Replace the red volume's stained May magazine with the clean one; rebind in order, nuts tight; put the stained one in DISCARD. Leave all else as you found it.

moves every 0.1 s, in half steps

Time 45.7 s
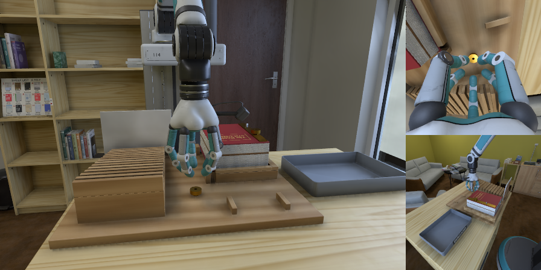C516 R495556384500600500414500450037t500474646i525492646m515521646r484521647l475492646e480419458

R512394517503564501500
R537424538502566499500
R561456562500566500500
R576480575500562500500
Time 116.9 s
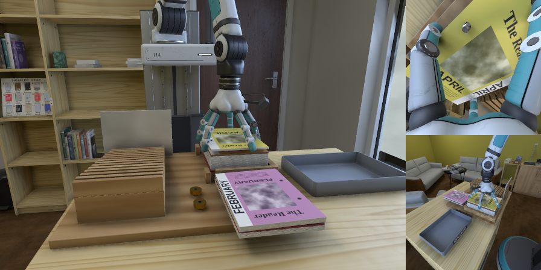C516 R517555431498600500401498485158t500411647i613464629m552573646r448573646l388464630e496402474

Rt500516505m494487505r505487505
hold
R498496501t500518505m494485505r506486505
Rt500519505i494502505m493484505r507484505
hold
R497496503t500521505m493483505r507483505
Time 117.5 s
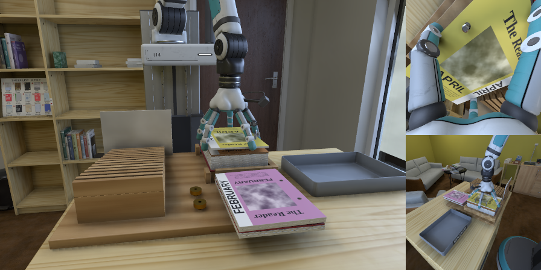C516 R516554431498600500401498485158t500411647i612464629m552573646r448573647l388464630e496401474

R497486503t500523505m493482505r507482505
R499476503t500524505m492481505r508482505
R498470501t500525506i495501504m492480506r508481506
R496472502t500525506m492479506r508480506
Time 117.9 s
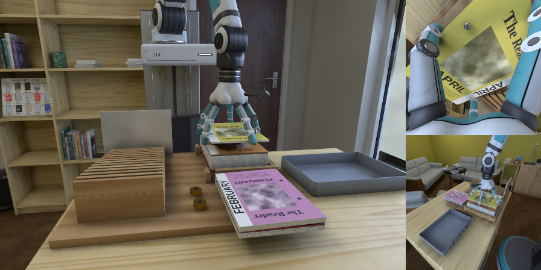C516 R516550431498600500401498485158t500412647i612464629m551573646r449573647l388464630e495399476

R498470501t500527506r508479506
R498470501t500528506m491478506r509478506
R499470503t500529506m491477506r509477506l506501505
R499470503t500530506m491476506r509476506
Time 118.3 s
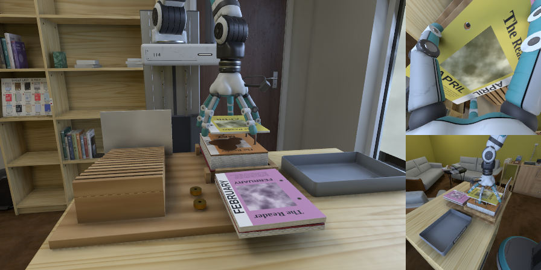C516 R517544431498600500401498485158t500412647i612464629m551572647r449572647l388464630e493395480

R504464500t500531506m490475506r510475506
R516458497t500533506i494502505m490474506
R546470490t500534505m490473506r510474506
R578488482
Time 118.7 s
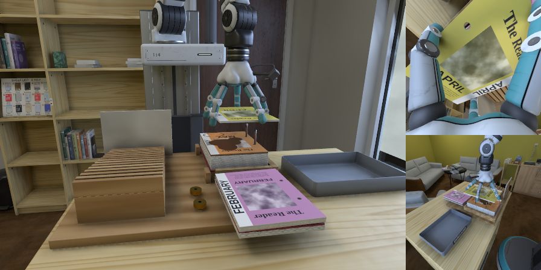C516 R524537430498600500401498485158t500412647i612464629m551572647r449572647l388464630e494392483

R596498478t500536505m489471506r511472506
R599498477
R599498477t500537505m488469506r511470506
R599496477t500539505i493502506m488468506r512469506
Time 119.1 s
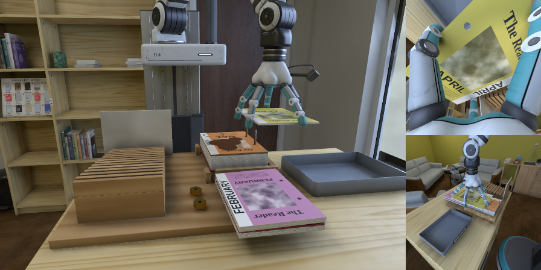C516 R544538425498600500401498485158t500413647i612464629m551572647r449572647l388464630e505400481

R600496479498500496500
R600498479t500541505m488467506r512467506
R599498477501500497500t500542505m487466506
R597500478t500543505i494502505m487465506r513466506
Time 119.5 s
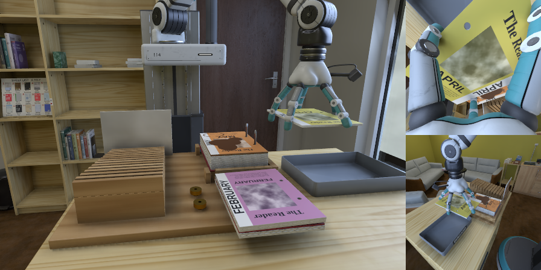C516 R566538419499600500401499486158t500412647i612464629m551572647r449572647l388464630e515410479

R586514481
R568532485t500545504m486463506r513464506
R546550490498502496500
R530562493t500547503m486462505r514463505
